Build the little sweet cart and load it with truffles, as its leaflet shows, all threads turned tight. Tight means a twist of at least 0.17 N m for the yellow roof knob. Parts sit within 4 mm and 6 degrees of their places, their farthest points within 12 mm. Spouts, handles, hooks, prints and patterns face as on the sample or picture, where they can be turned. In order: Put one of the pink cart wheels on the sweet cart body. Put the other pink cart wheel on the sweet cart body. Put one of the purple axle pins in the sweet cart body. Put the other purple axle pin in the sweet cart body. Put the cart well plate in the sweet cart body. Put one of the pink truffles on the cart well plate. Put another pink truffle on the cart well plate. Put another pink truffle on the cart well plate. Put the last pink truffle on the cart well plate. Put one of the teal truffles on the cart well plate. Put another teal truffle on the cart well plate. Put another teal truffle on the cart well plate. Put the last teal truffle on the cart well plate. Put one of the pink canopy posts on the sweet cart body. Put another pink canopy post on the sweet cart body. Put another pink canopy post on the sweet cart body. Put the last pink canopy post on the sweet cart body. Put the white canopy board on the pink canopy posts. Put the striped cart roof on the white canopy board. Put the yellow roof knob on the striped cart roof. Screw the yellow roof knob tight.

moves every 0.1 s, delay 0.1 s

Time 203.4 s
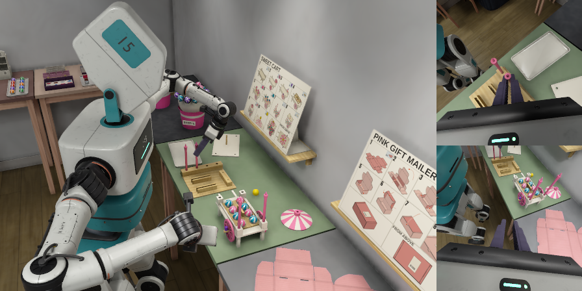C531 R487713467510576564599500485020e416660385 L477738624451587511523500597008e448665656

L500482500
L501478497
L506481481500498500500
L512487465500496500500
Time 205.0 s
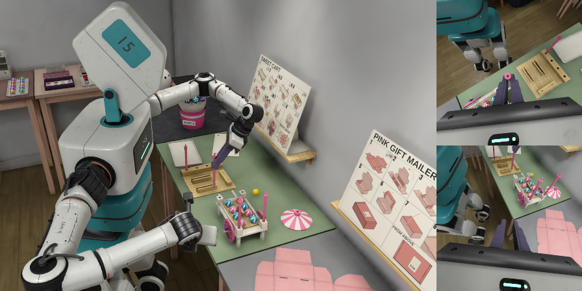C531 R487713467510576564599500485020e416660385 L497715565449586502504499600008e489656625

L510497472499496499500
L505504486499498499500
L502504495
hold
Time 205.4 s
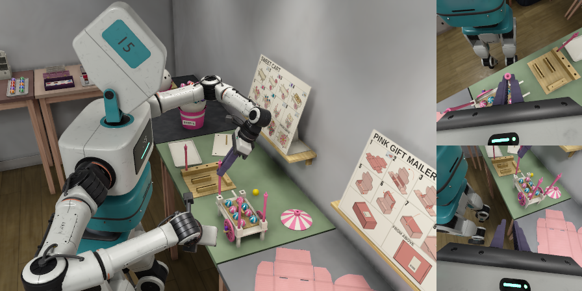C531 R487713467510576564599500485020e416660385 L502714552450587499498500600008e494656615

L500500500
hold
L500501500
L500504500
L499507501
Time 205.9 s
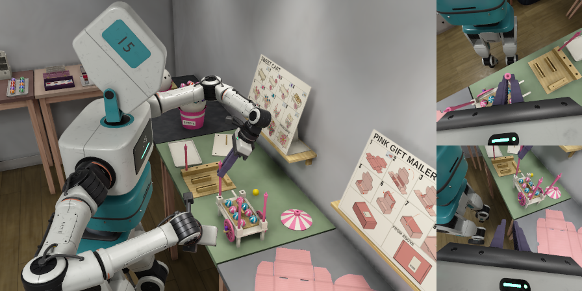C531 R487713467510576564599500485020e416660385 L502714552450587499497500600008e494656615

L499509501
L500509500
L500511500
L499513500
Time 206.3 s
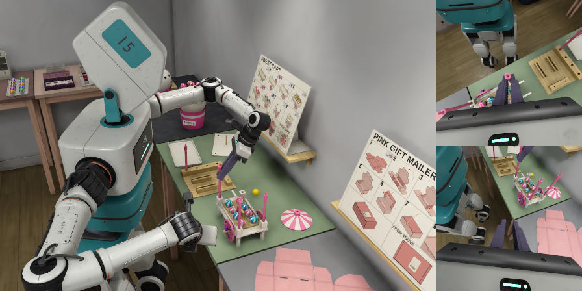C531 R487713467510576564599500485020e416660385 L502718552450587499498500600008e494658615

L499511500
hold
hold
hold
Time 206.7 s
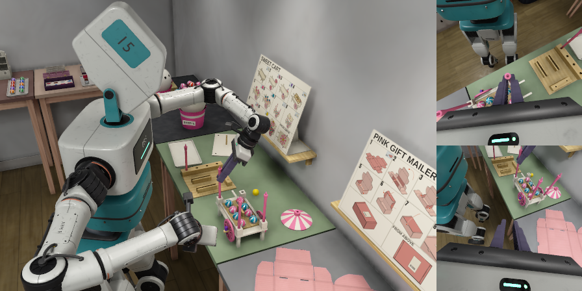C531 R487713467510576564599500485020e416660385 L502720552450587499498500600008e494659615

L499509500
L499514500
L499516500e499503502
L498515500
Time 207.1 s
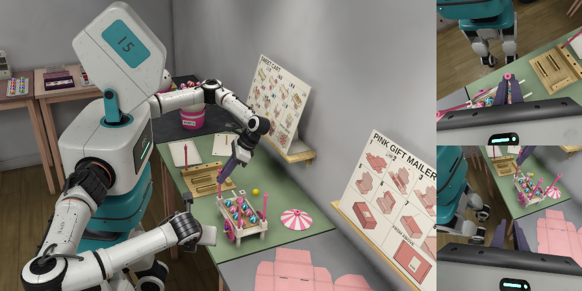C531 R487713467510576564599500485020e416660385 L502722552451587499498500600008e494660615

hold
L499508501
hold
hold
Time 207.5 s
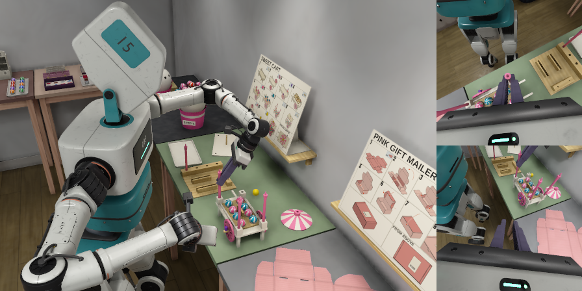C531 R487713467510576564599500485020e416660385 L502724552451587499497500600008e494660615

L500504500
L500501500500500500514
L500500500
hold
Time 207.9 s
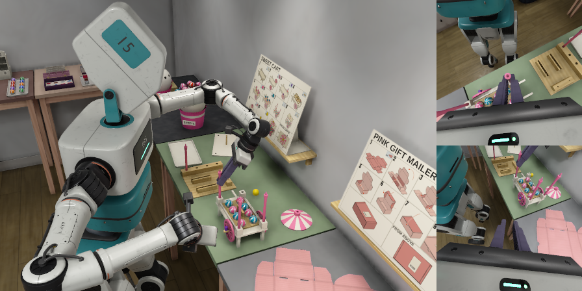C531 R487713467510576564599500485020e416660385 L502724552450587499497500600008e495660615

hold
hold
hold
L501499500
L503495500
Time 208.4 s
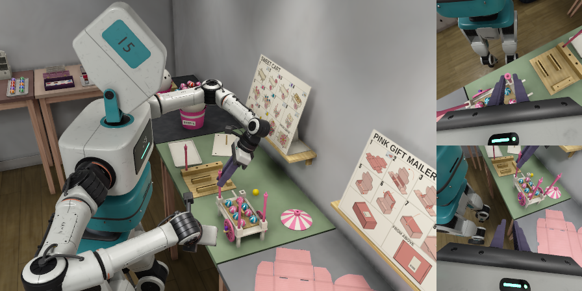C531 R487713467510576564599500485020e416660385 L502724552450587499497500600022e494660615

L506490500
L509484500
L512480503500501500504
L514484516500505501500
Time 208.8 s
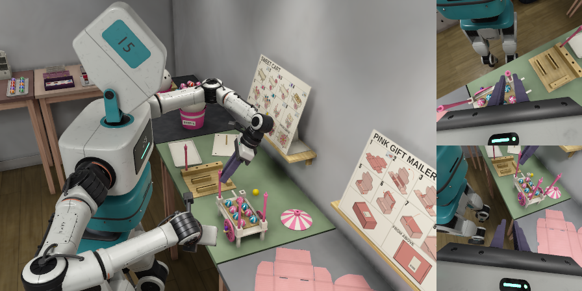C531 R487713467510576564599500485020e416660385 L505718552450587499498500600022e495658614

L514492531500510502500e497491504
L507501543501513502500e493483510
L498507549501515502500e490485516
L489509549501516503500e487495522
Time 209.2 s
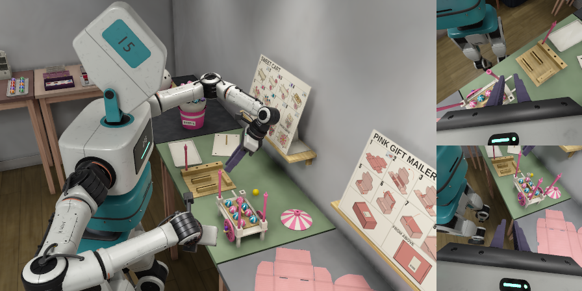C531 R487713467509576564599500485020e416660385 L509716567449585507514500599026e494653616

L482509548501516503500e485499525
L476508545502516503500e482495526
L470507542502516503500e480495526
L467506539501516503500e478499527
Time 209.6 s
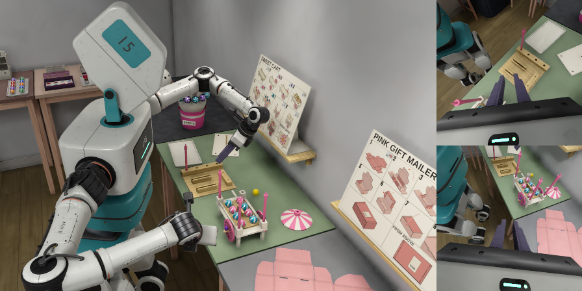C531 R487713467510576564599500485020e416660385 L500720588449583521537499593026e487651627

L465506537501515503500
L463505534502514502500
L462505532502514502500
L463507530502513503500
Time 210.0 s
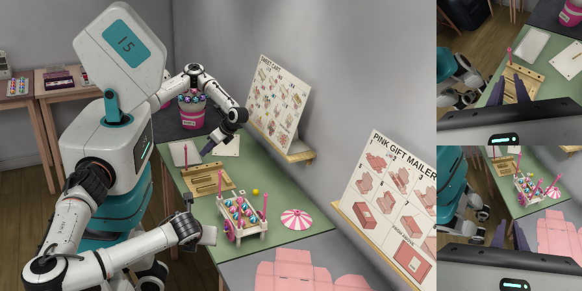C531 R487713467509576564599500485020e416660385 L484722604452581535558499582026e476652639

L466509527501510503500
L476512520501506502500
L486513512501503501500
L494508505
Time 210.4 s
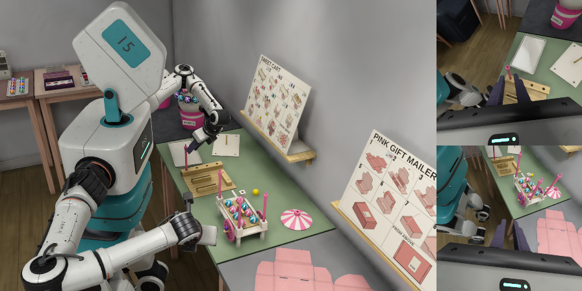C531 R487713467510576564599500485020e416660385 L472727614455579542568500573026e465657648

hold
hold
L498505502
L494511506
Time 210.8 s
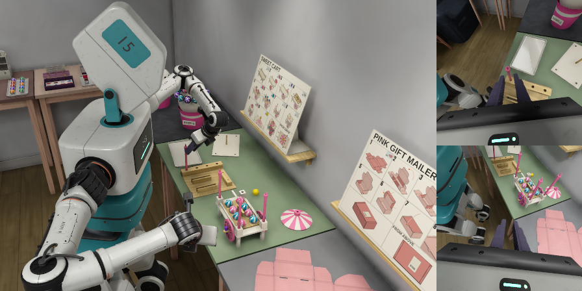C531 R487713467510576564599500485020e416660385 L471728615455579542569500573026e463658649

L490516509e491503505
L489519510
L491515508
L493511505
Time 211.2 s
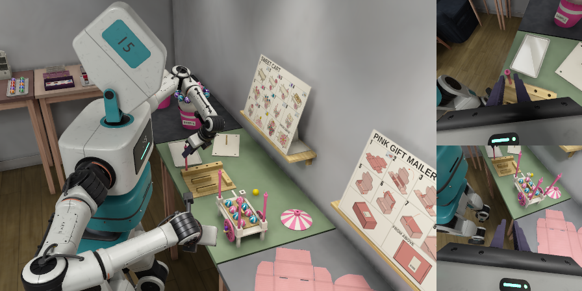C531 R487713467509576564599500485020e416660385 L466736619455579542568500573026e460660651

L497506503
hold
hold
L500500499500500500474
hold
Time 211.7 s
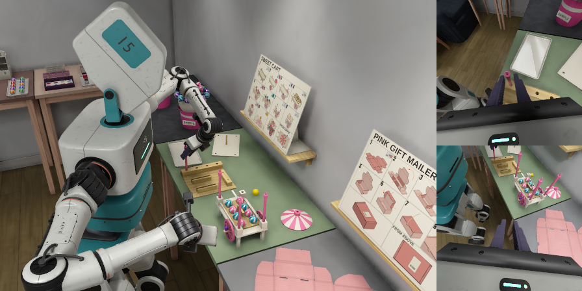C531 R487713467510576564599500485020e416660385 L465738620455579542568500573026e458661652

hold
hold
hold
hold
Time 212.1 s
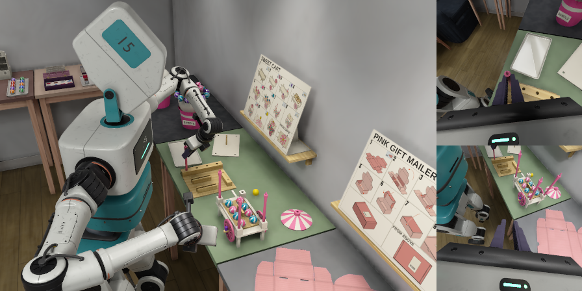C531 R487713467510576564599500485020e416660385 L465738620455579542569500573008e458661652

L500499500
L500494500
L500488500
L500482501
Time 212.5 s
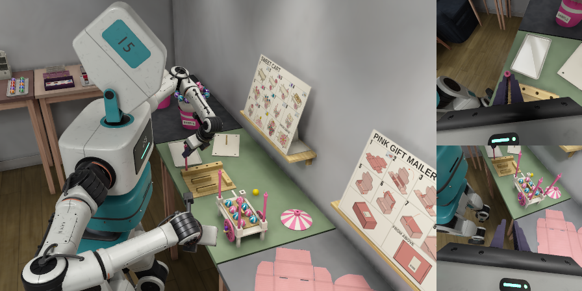C531 R487713467510576564599500485020e416660385 L465736620455579542569500573007e458661652

L500479500500499500500
L501486496500492500500
L503496492500484501500
L504500490500481501500
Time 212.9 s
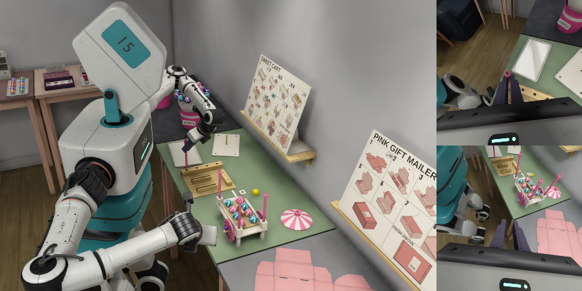C531 R487713467510576564599500485020e416660385 L466729619452579538562500579007e456660653

L506500489500481500500
L511498486500481499500
L515496482500481499500
L518495480500482500500e513493493
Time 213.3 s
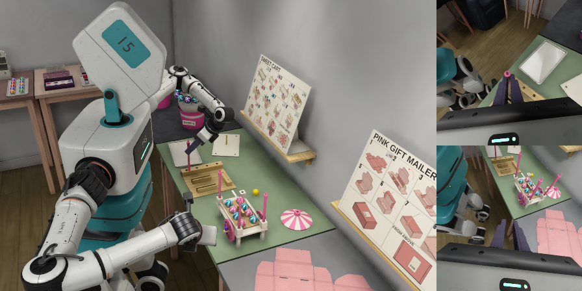C531 R487713467510576564599500485020e416660385 L469729613443579522536500593007e458659652

L520494478500482500500e514491492
L521493477500481500500
L522493477500481500500
L523493476500481500500
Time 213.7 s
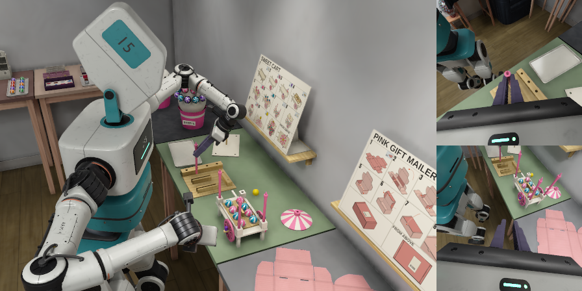C531 R487713467510576564599500485020e416660385 L478726603438579505508500600007e464657648

L524493475500481499500
L525493475500481499500
L525493475499481500500
L525493475499481500500
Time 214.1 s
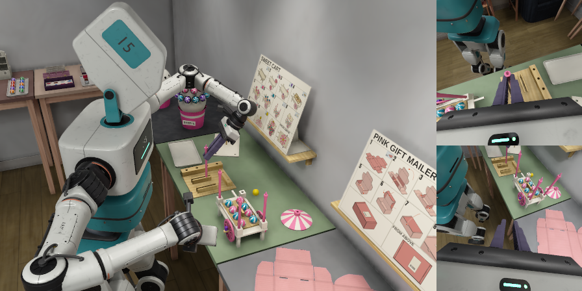C531 R487713467510576564599500485020e416660385 L489723592440579487478500598007e470656645

L526492475500481499500e509493492
L527492475500481500500
L528492474500481500500
L528493474500481500500
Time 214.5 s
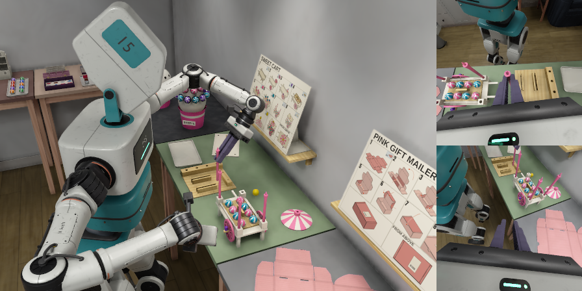C531 R487713467510576564599500485020e416660385 L501719581446579470451500587007e474654641

L528492474500481499500
L529491474500481499500
L529491474500481499500e508493491
L528492475499481500500
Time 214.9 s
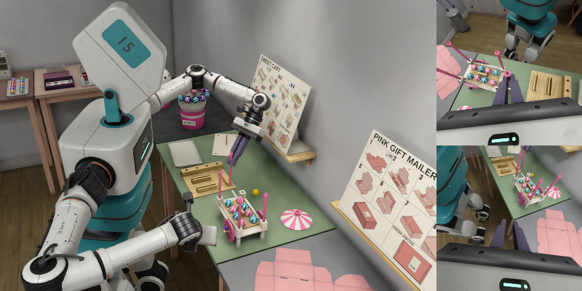C531 R487713467510576564599500485020e416660385 L514715569457579456428499569007e478653637

L526493478499482500500
L519498484500486499500
L511503491500490499500
L505503497
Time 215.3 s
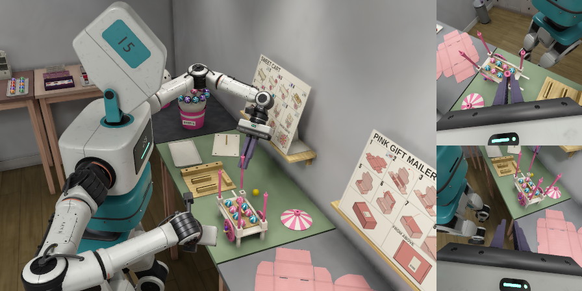C531 R487713467509576564599500485020e416660385 L524713560469579447413500550007e480651634

hold
L500500500500500500500
hold
L499501500
L499504500
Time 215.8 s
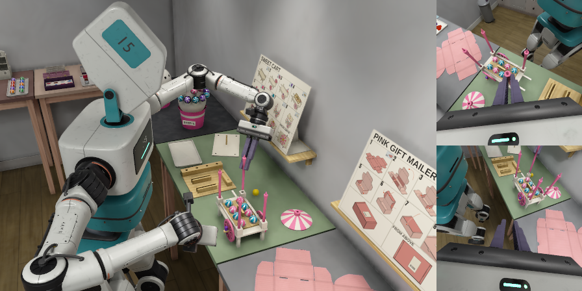C531 R487713467510576564599500485020e416660385 L524714560471579446412500548007e480652635

L500507500
L500509500
L500510499
L499512499
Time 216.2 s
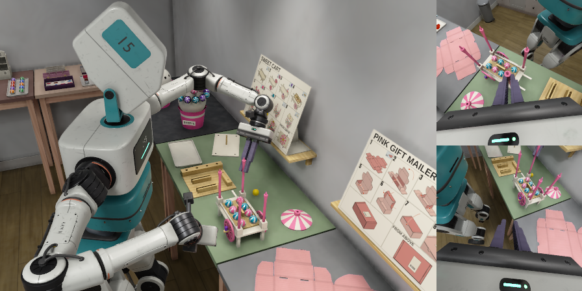C531 R487713467510576564599500485020e416660385 L524717560471579446412500548007e480653635

L499513499
L499511499
Le501500499
hold
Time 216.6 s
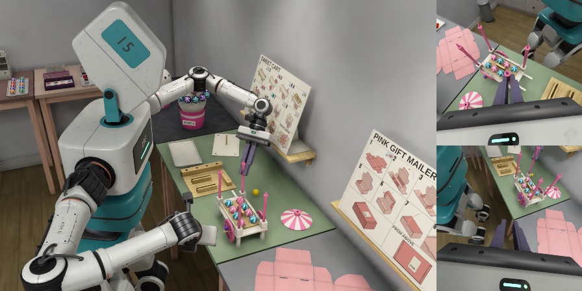C531 R487713467510576564599500485020e416660385 L524720559471579445412500548007e481654635

hold
L500509501
L500513500
L500516500
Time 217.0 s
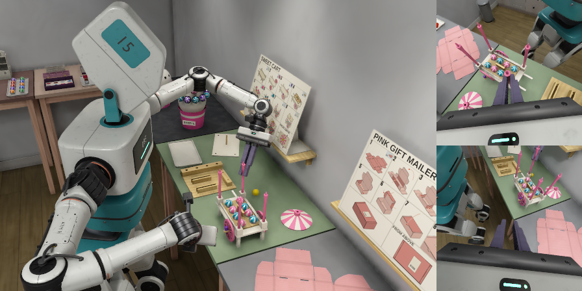C531 R487713467510576564599500485020e416660385 L524721559471578445412501548007e481654635

L500515500
L500511501
L500508501
hold
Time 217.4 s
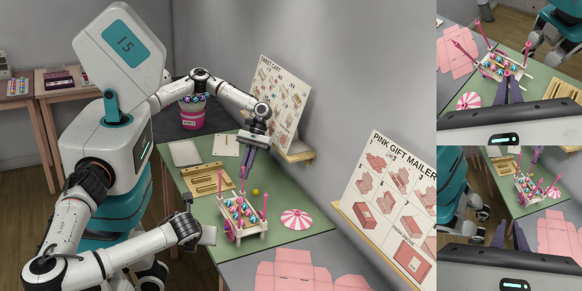C531 R487713467510576564599500485020e416660385 L524724559471578445412501548006e481656634

hold
hold
L499507501
hold
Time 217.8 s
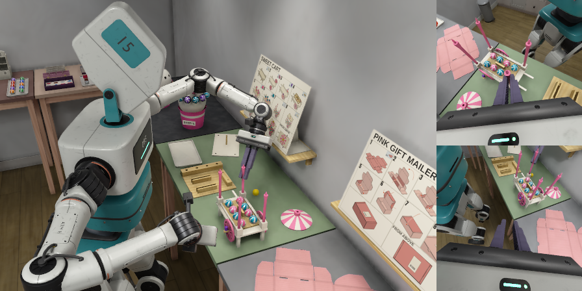C531 R487713467510576564599500485020e416660385 L524724559471578445412501548005e481656634

hold
hold
L500503502
L500500503501500500516
